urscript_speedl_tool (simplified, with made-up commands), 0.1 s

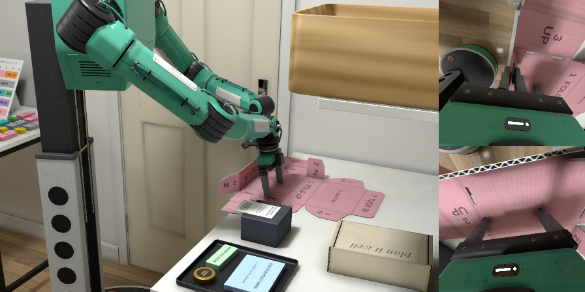R 187 733 1632, 15 99 -8, 45 0 89, 110. L 161 707 1780, 5 100 -2, 89 -5 -45, 11. Base. Camera 749, 0 34 94, 100 -1 0

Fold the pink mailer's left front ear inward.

right: speedl(in_tool([0.000, 0.000, 0.000, 0.00, 0.00, 0.00]), a=5)
right: rq_move(0)
left: speedl(in_tool([0.025, 0.036, -0.005, 0.00, 0.03, -0.01]), a=5)
left: rq_move(159)
set_base([0.000, 0.000, 0.00])
